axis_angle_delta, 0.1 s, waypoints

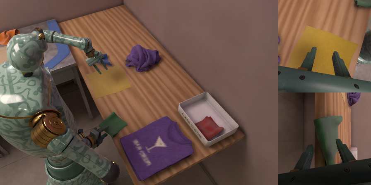R 292 -80 807, 81 41 -43, 37 21 90, 56. L 434 283 942, 27 -48 -83, -96 -14 -23, 40. Base. Camera 192 -804 1984, 27 58 -77, 89 -45 -3

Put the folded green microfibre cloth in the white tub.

right position: 0.8 0.6 0.5; rotation: -0.03 0.97 0.26 0.1; gripper: 3.0
left position: 0.0 0.0 0.0
base: 0.0 0.0 -0.1
